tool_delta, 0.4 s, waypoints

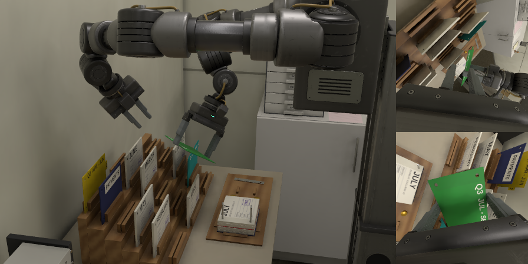R -15 598 1330, -44 85 -30, -77 -53 -36, 104. L -155 505 1316, 50 80 34, 71 -60 36, 28. Base. Camera 830, 0 38 92, 100 0 0

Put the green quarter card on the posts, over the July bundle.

R532432519525486532492 L500482508532484536500 B500500500
